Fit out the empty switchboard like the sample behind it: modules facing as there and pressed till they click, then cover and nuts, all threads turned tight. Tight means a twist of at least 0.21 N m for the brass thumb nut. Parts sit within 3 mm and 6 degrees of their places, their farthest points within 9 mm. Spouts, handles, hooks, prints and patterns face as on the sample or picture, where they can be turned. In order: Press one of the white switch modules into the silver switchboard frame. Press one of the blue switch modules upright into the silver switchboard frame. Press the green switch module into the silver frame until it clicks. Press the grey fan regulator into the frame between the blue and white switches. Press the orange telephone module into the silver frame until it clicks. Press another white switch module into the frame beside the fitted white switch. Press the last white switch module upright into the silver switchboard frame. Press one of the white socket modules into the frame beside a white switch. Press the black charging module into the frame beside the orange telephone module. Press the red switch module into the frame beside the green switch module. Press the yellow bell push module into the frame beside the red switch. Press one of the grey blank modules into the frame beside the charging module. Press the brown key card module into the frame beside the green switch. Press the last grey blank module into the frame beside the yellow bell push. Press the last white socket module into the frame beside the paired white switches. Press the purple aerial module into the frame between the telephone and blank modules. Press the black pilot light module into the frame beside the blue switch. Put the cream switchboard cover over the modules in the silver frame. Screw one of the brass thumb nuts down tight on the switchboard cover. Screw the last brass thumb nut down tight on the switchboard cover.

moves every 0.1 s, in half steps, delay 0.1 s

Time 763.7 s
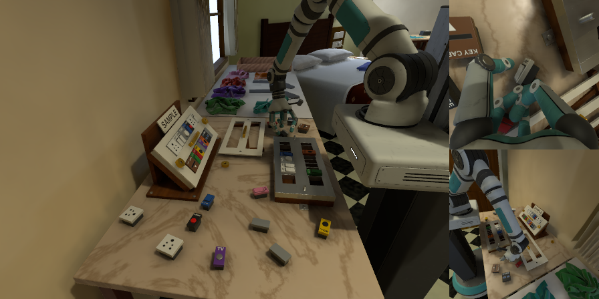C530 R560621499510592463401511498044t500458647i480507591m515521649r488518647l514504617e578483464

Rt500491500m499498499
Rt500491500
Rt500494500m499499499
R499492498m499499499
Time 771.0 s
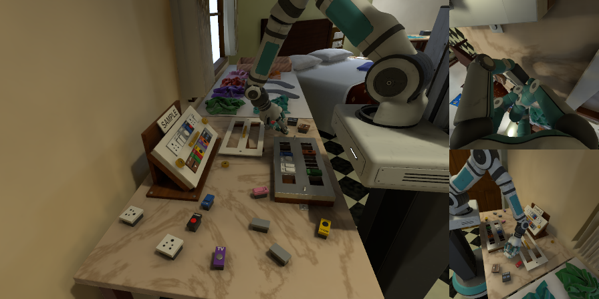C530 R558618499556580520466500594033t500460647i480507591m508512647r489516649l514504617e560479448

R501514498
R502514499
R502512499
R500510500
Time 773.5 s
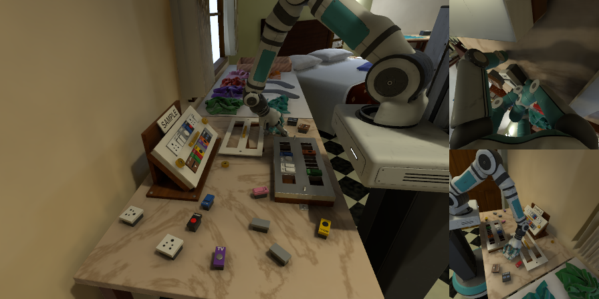C530 R558623498558579521466500594042t500444647i480507591m504511645r488515650l514504617e556484450

R500496506
R499496510
hold
R500498500
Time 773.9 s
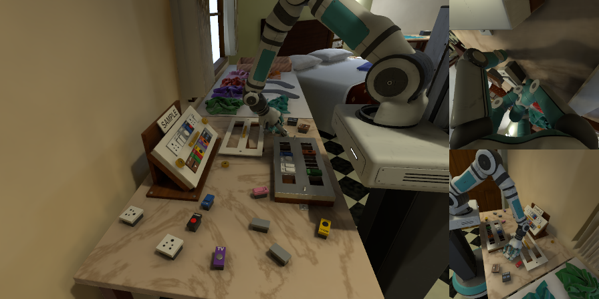C530 R558623500558579521466500594043t500443647i480507591m505511646r488515650l514504617e556484451

hold
R502496501499500502500
R505494505498500506500
R506490508496502514500
R509488506492506523500
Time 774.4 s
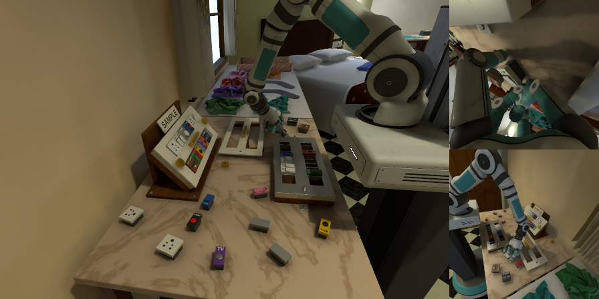C530 R558622501556580520466500594043t500442647i480507591m505511646r488515650l514504617e557483451

R509486505490506530500
R510486503489506534500
R510488501489506534500
R510490501491506535500
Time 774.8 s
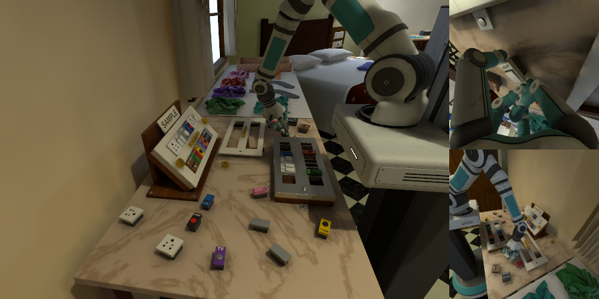C530 R559620502538592512470500595043t500442647i480507591m505511646r488515650l514504617e567476451

R508492500491506535500
R508494500491506533500
R508496500492506531500
R506496500493504525500
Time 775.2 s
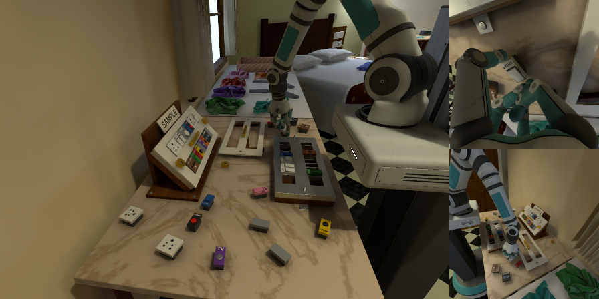C530 R560619502514599504475500597043t500442647i480507591m505511646r488515650l514504617e577471451

R502496501495502517500
R500498500497502510500
hold
hold
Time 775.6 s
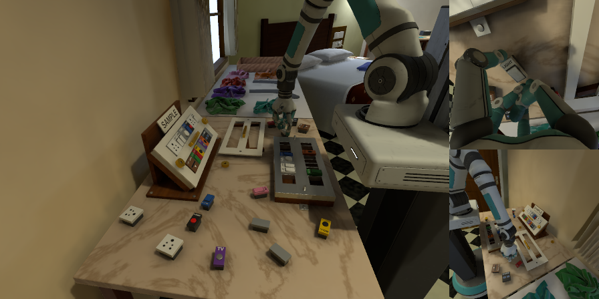C530 R560619502500600500477500597043t500442647i480507591m505511646r488515650l514504617e582470452

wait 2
Rt500498499m503500501r502499499
hold
Rt500499500r502499499
Rr501499499
Rr501499499
Rr501499499
Rr501499499
Rr501499499
Rr501499499
hold
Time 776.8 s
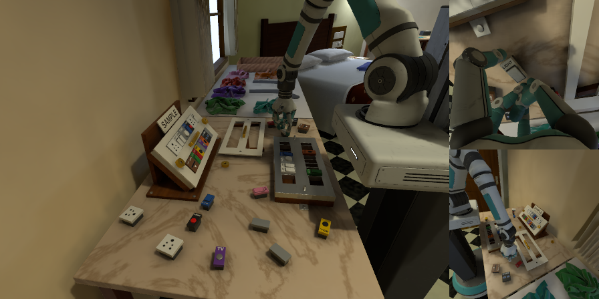C530 R560619502500600500477500597042t500441647i480507591m508511647r491512647l514504617e582470452

hold
R505498497
R507498496
hold
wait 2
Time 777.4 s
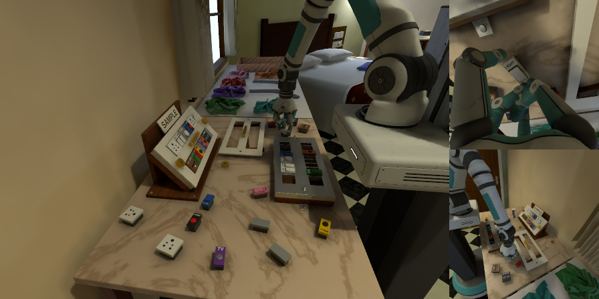C530 R561619501500600500477500597042t500441647i480507591m508511647r491512647l514504617e583470452

Rt500507500
hold
Rt500507500
Rt500506500
Rt500506500
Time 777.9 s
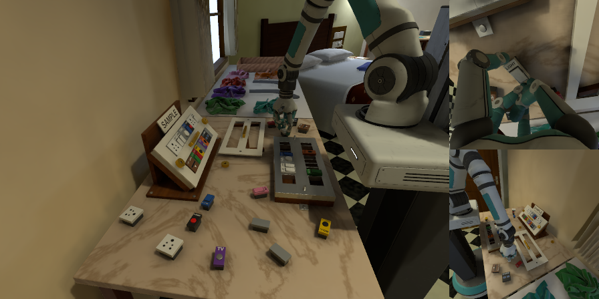C530 R561619501500600500477500597037t500448647i480507591m508511647r491512647l514504617e583470452

Rt500506500
Rt500507500
Rt500507499m501500499
R501500498m502500500r500498499
Rr500496499
Rm501497499r500495498
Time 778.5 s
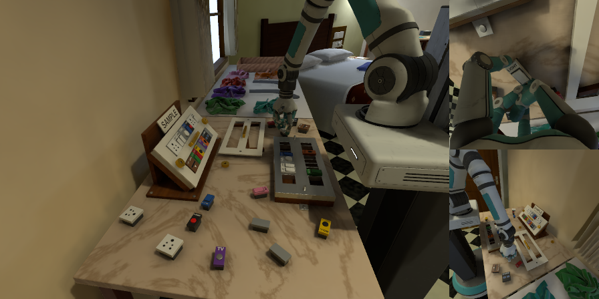C530 R561619501500600500477500597036t500454647i480507591m509513647r492513647l514504617e583470452

Rm500496498
hold
hold
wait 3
R501492496500502500500m500498501r500498500
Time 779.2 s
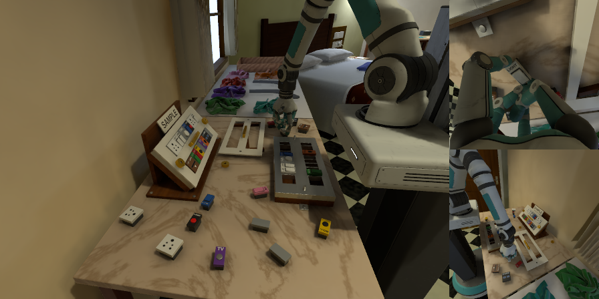C530 R561619501500600500477500597035t500453647i480507591m509512646r492512647l514504617e583470452

R500480492500508500500m499496500r500497500
R499464481502524501500r500496499
R498452468502542501500m499495498r500494498
R500448454500560500500m499494497r500494497
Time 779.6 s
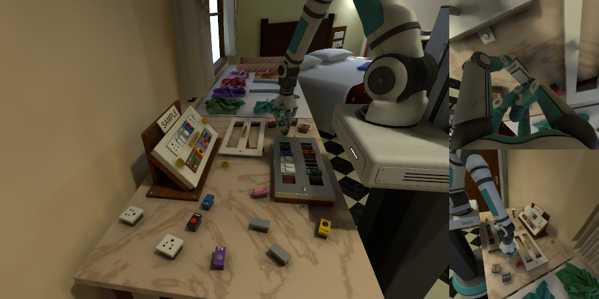C530 R561613499500600500491500600035t500453647i480507591m508512648r491513648l514504617e584467448

R500448446498572499500
R497456443498576499500
R497468443500576500500
R497482443500578500500
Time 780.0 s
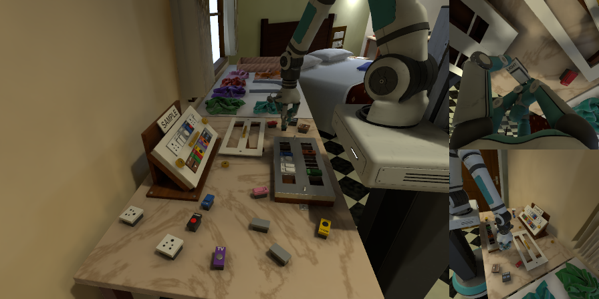C530 R560603487500600500544500590034t500452647i480507591m508511647r491511647l514504617e587459435

R497494443500578500500
R497500443500578500500
R499502444499578502500
R499504444498578501500
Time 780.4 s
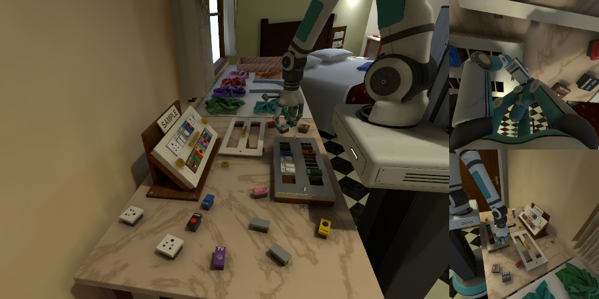C530 R560602474500600501587499550034t500452647i480507591m508511647r491511647l514504617e589455427

R498506446498576499500
R497506451500568500500
R497504458500558500500
R500504471499540502500
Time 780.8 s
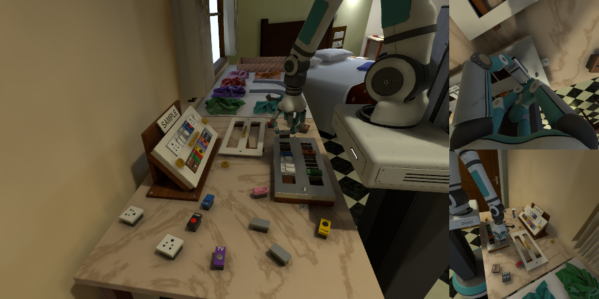C530 R559603463500600500600500497034t500452647i480507591m508511647r491511647l514504617e589453421

R500502485499522502500
hold
hold
hold
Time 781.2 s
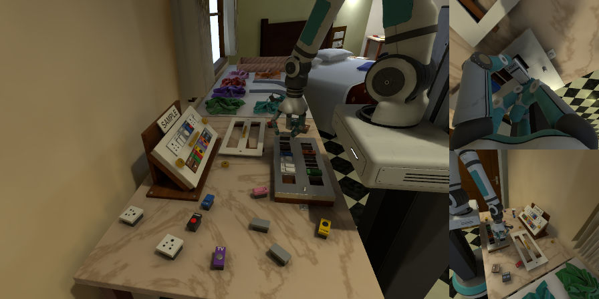C530 R559604460500600500598500482034t500452647i480507591m508511647r491511647l514504617e590453420

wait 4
Rt500510500m501501500r501501500
hold
Rt500510499m502501500r502500500
Rm501498499r501496499
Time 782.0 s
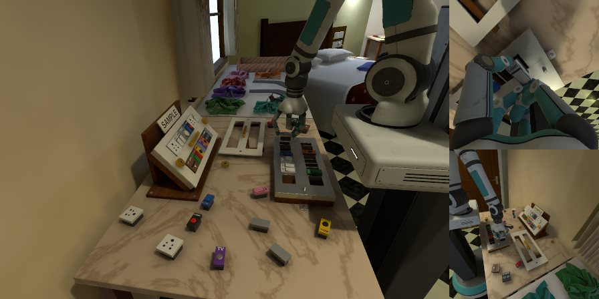C530 R559604460500600500598500483036t500455648i480507591m509514648r492515648l514504617e590453420

Rt500508499m500495498r500492497
Rt500508499m499491497r500490496
hold
hold
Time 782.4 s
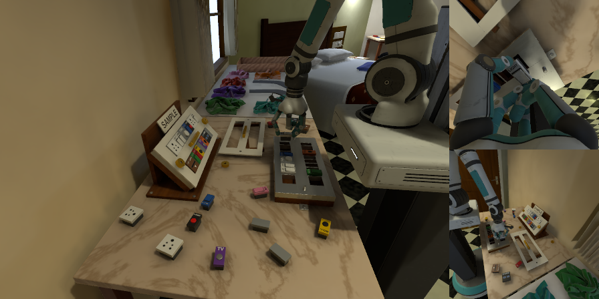C530 R559604460500600500598500483035t500455649i480507591m509513647r492514647l514504617e590453420

hold
R501510498492500498500m499497499r500497499
R499522498486498498500m499496498r500496498
R498526499m498495497r500494498
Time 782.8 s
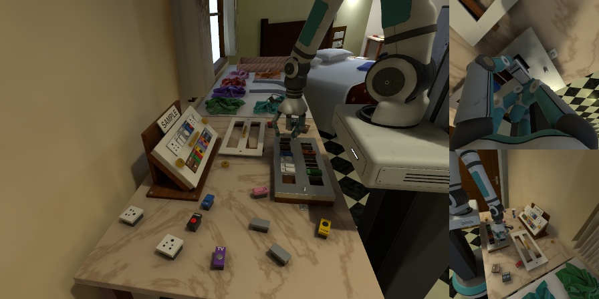C530 R559606459500600496599499483035t500455649i480507591m509513648r492514647l514504617e588453421

R500522500498500501500m499493496r500492497
R502516499m499492496r500490496
R501514496m499489495r500488495
R501512496
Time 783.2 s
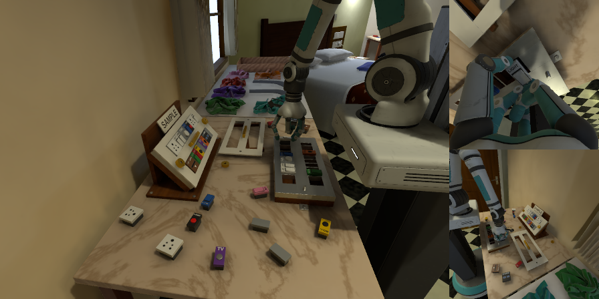C530 R559609460499600494599499483034t500455649i480507591m509513647r492513647l514504617e585456427

hold
hold
hold
R497498497
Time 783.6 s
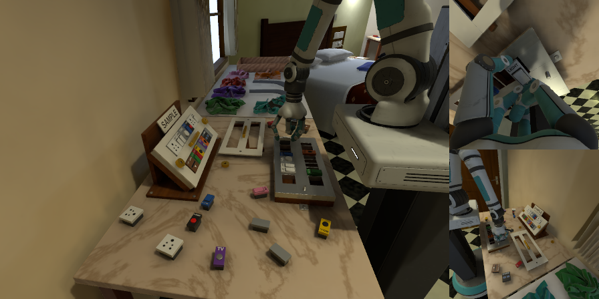C530 R559609460499600494599500483034t500454649i480507591m509512646r493512646l514504617e585456427

R497488497503500497500
R498490499509500496500
R500492500511500499500
R500494500
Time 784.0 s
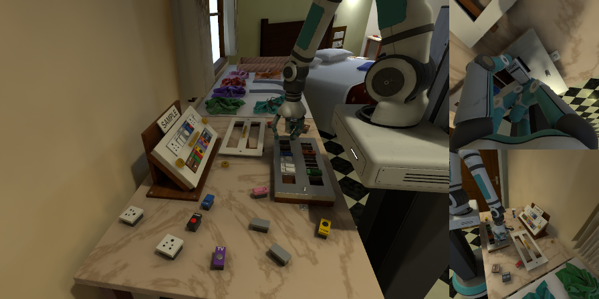C530 R558608460501600498599499483034t500452650i480507591m508511646r491510646l514504617e586455424

hold
hold
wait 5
R504500501506496502500
R506502502509494505500
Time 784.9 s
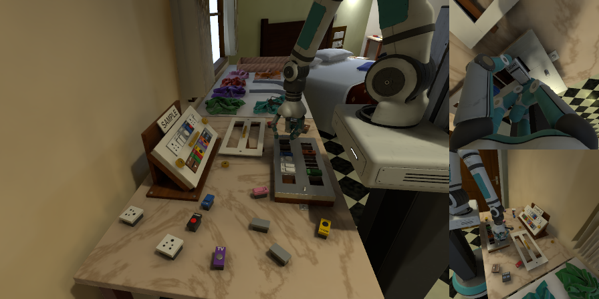C530 R558607460501600499599499483034t500452650i480507591m508510646r491510646l514504617e587454423

R506502502
R504504501502498501500
R501508502502498501500
R499510502
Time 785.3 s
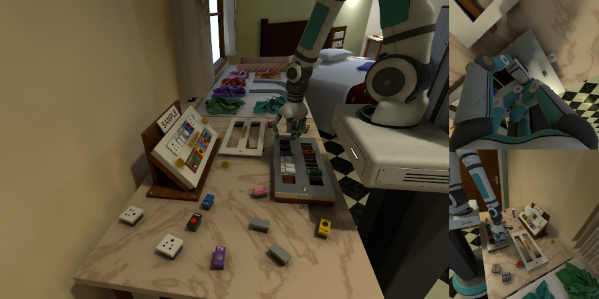C530 R559608460499600503599502486034t500452650i480507591m508510646r491510646l514504617e587454423

hold
hold
hold
hold
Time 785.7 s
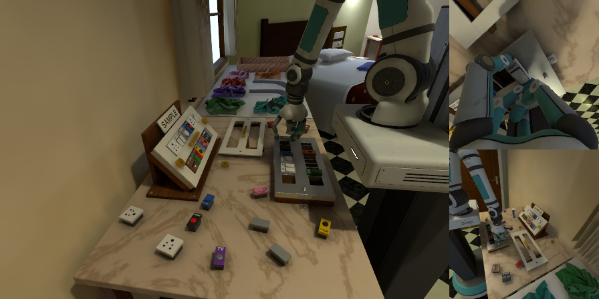C530 R559609460498600504599502486033t500452650i480507591m508510646r491510646l514504617e586455424

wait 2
R502504499498500499500
R502508499496500499500
R502510499
R500510500
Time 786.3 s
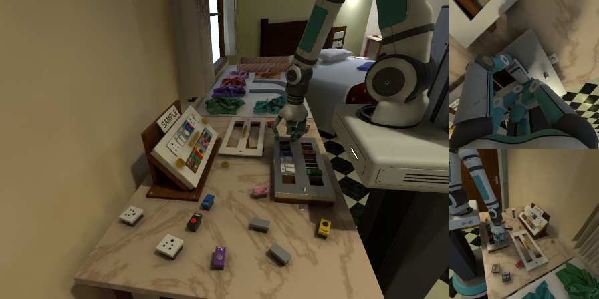C530 R559610460498600503599502486033t500452650i480507591m508510646r491510646l514504617e586455425

R500512500
R500514500
hold
hold
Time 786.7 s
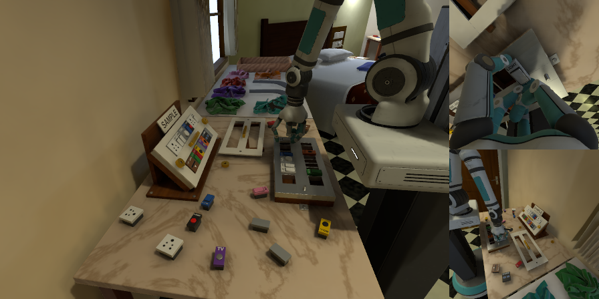C530 R559612460498600502599502486033t500452650i480507591m508510645r491510646l514504617e585456426

hold
R502502501m500501501r501502501l501501498
R500500500t500507499
Rm499500500
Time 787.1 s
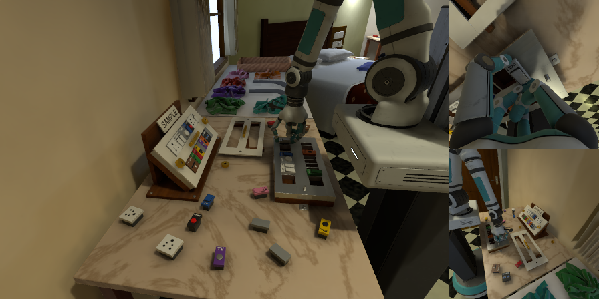C530 R559612460498600502599502486034t500453650i480507591m507511646r491511646l514504617e585456426

R502500499m500499500r501499500
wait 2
Rt500497500
Rt500496500r500499499
Rt500495501r499499500
Rt500495501r499499500
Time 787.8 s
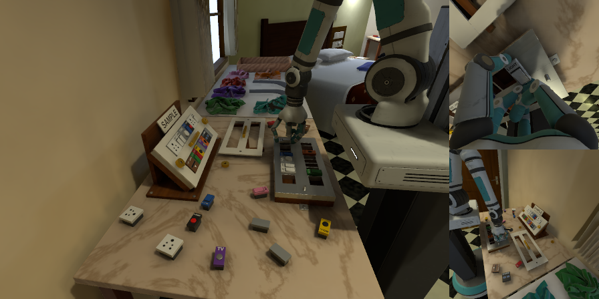C530 R559612460499600502599501486036t500450650i480507591m508512646r492512647l514504617e585456426

Rt500496500
Rm500499500
Rt500498500
Rt500498500
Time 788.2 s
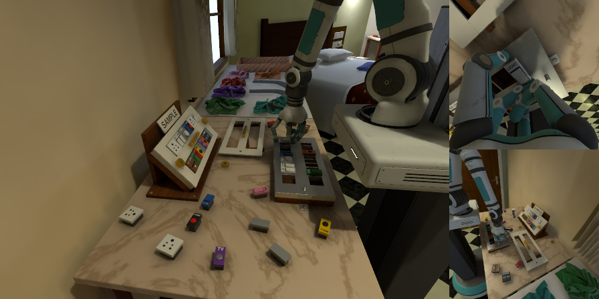C530 R559612460499600502599501486040t500444650i480507591m508511647r491511647l514504617e585456426

Rr500501500
Rt500498499
hold
Rt500498500r500499500
R502498501t500491499r500499500l503501496
R502488501499500498500t500492499
R502476501497500495500
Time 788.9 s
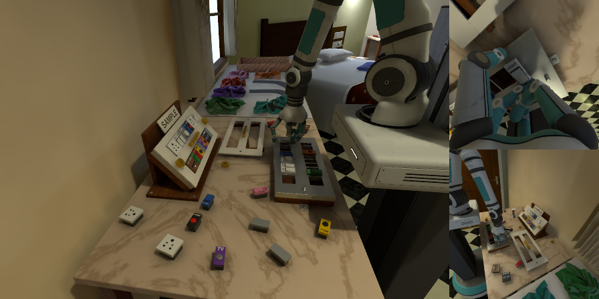C530 R559611460499600502599501486044t500437649i480507591m508511647r491512647l514504617e585456426

R502470501495500495500m500499500
R502470501495498495500t500502499l503501496
R502480501499486498500t500504499
R500490500499470502500t500505499
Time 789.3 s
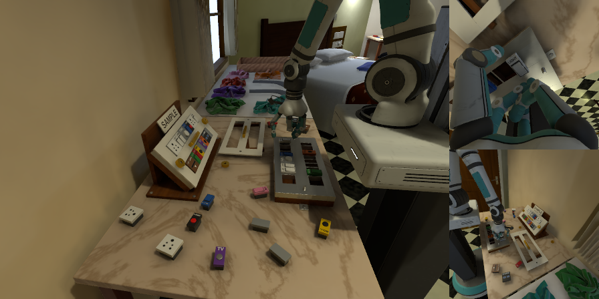C530 R560605460503600500599497488045t500436648i480507591m508510647r492511647l514504617e588454422

R501496498499446504500t500504499
R500498500498424506500
R499500502498416506500
R499500502498416506500
